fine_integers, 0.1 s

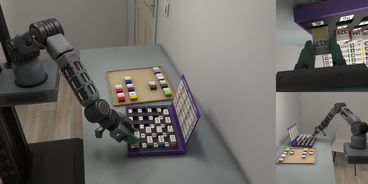R 501 -450 81, 68 -7 -73, 11 99 1, 33. Base. Camera 383 -1138 804, 15 79 -59, 98 -18 2
50146,-44995,8057,1345,23812,-431,3334,0,0,0

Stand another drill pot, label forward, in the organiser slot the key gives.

50646,-45096,7748,1339,23812,-431,2936,2,0,2
